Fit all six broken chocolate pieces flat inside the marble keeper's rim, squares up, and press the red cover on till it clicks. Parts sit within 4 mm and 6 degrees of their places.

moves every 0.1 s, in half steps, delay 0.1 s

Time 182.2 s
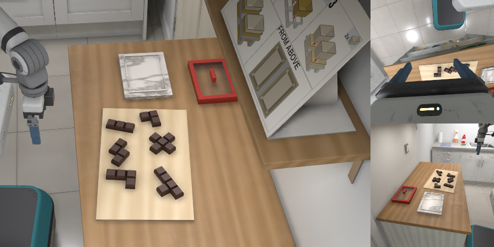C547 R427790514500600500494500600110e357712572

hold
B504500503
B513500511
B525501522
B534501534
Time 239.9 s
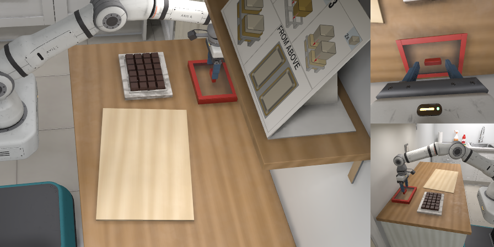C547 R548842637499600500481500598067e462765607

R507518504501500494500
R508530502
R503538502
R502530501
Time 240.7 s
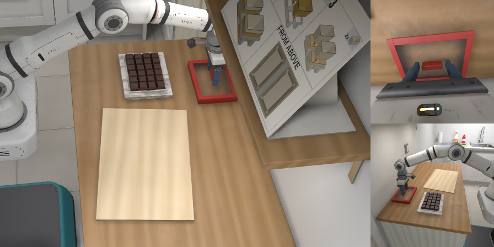C547 R550850638502600501481500598067e464768608

R500498500500500500481
hold
hold
hold
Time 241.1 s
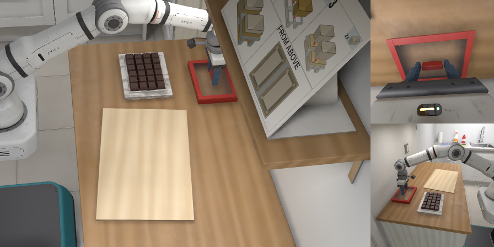C547 R550851638502600501481500598056e464768608

hold
hold
R500484500500500500490
R497466501500500500490
R490444501500500500490
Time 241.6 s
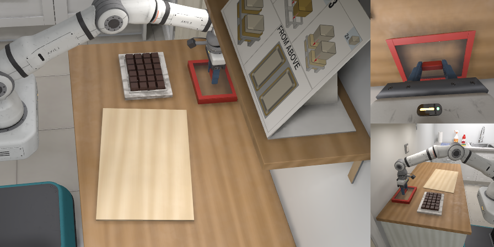C547 R550850638502600501481500598050e463767608

R477432501
R440440501
R404456503
R384470506499500502500
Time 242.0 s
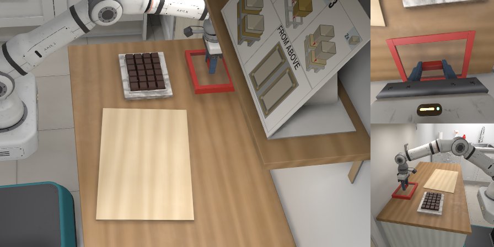C547 R541837638502600501481500598050e453750606

R381484507
R382496505500502504500
R381500504
R382502505
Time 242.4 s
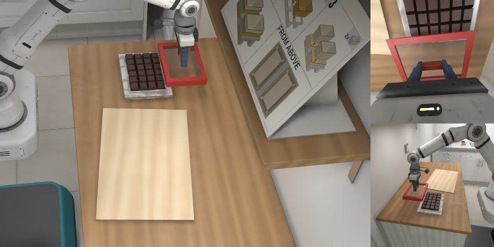C547 R518834639501600500482500598050e440737605

R386506507499500502500
R406514504
R433520501
R465522501
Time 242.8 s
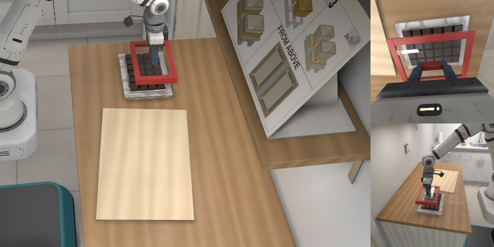C547 R495836640501600500482500598050e425727603

R488520500
R499514502
R500508500
hold
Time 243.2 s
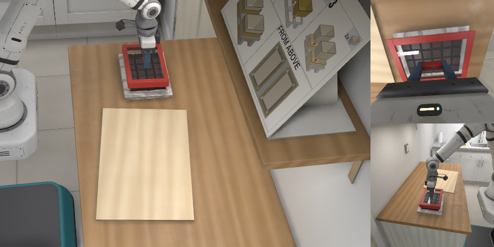C547 R490840640500600500482500598050e424726604

hold
R500500500
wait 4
R496506503498500499500
R493514508496500495500
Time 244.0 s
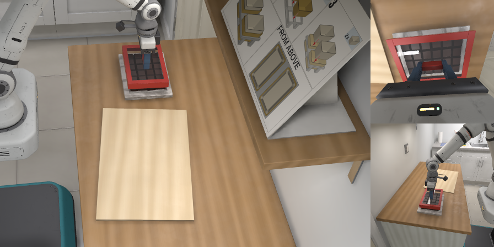C547 R490841640500600500482500598050e424727604

R494516506496500495500
R496514503
R498510499
R501504498
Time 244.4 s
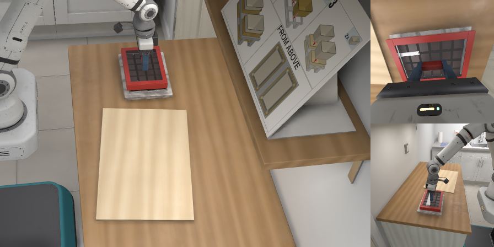C547 R489844641502600498482503598050e425727606

R505502496498500499500
R511502492
R508504493501502503500
R505508496501502507500
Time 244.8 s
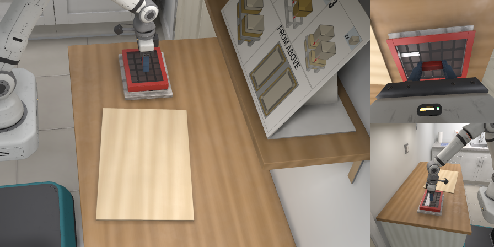C547 R490845641503600498482502598050e425727605

R501508498501500507500
R500508500502500505500
R497506501
R497506501
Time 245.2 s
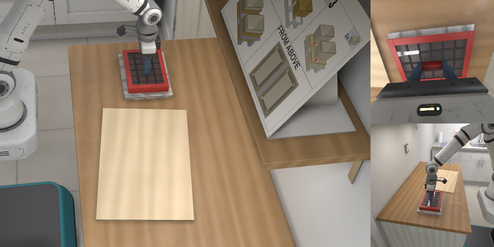C547 R490846640499600500482500598050e428729605

hold
hold
R499510502
R499516502
R499522502
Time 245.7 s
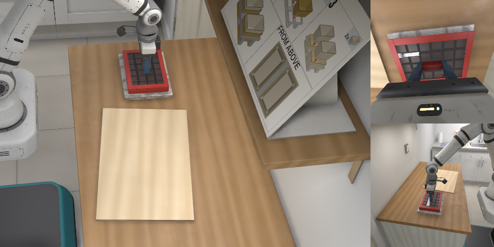C547 R490846640499600500482500598050e428729606

R499528502
R500532500
R500532500
hold
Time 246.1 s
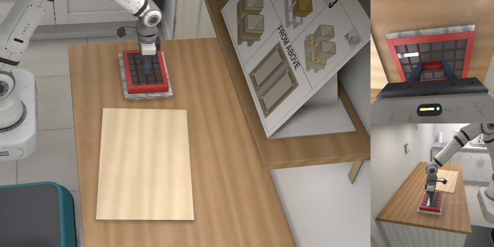C547 R490847640499600500482500598050e429729606

R500530500
R500522500
R500512500
R500506500
R500500500
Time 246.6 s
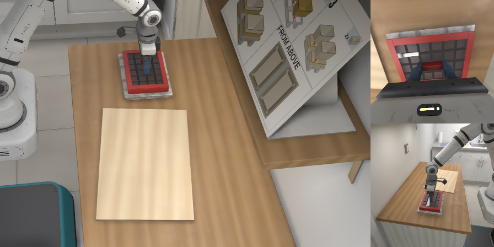C547 R490847640499600500482500598050e428729606

R500498500
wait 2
R500496500
hold
R500494500
hold
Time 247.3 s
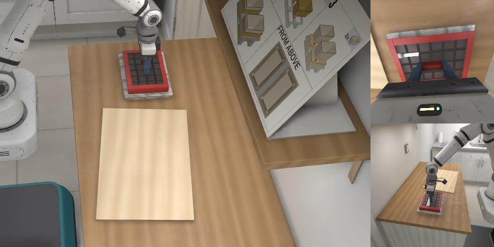C547 R490847640499600500482500598050e428729606

hold
R500498500499500502523
hold
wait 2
R498486499
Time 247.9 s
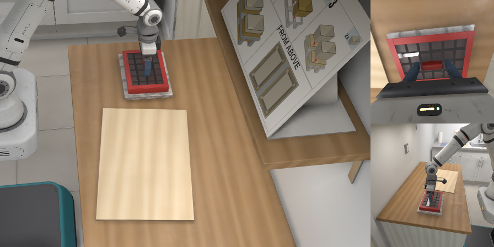C547 R490847640498600500482500598071e428729606

R498466499
R498440499
R498420499
R493398496
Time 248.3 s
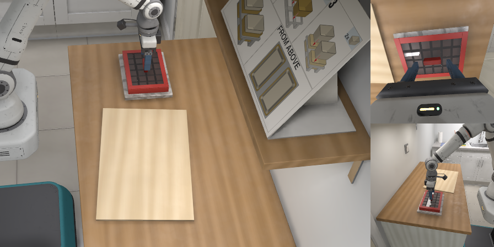C547 R490837640498600500482500598073e425727604

R483390490
R466416483
R454454476
R457482478
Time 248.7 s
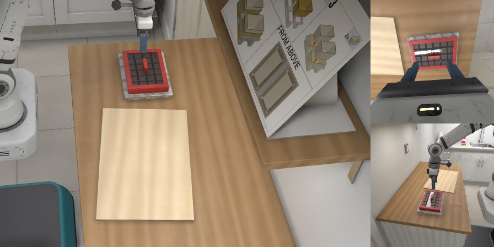C547 R485818638498600500482500598073e414720598

R469496482
R483502490
R495500497
hold
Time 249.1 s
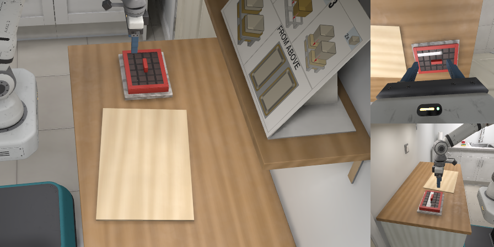C547 R479816634498600500482500598073e407717594

hold
hold
hold
hold
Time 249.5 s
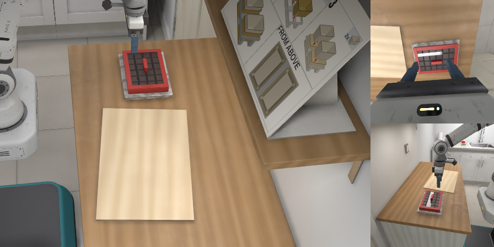C547 R479816634498600500482500598073e407717594

hold
hold
hold
hold
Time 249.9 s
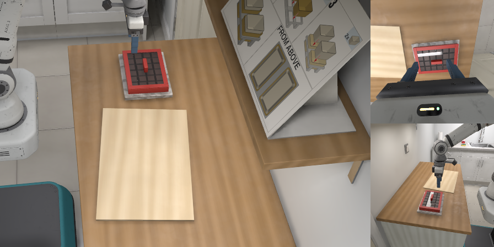C547 R479816634498600500482500598073e407717594

done
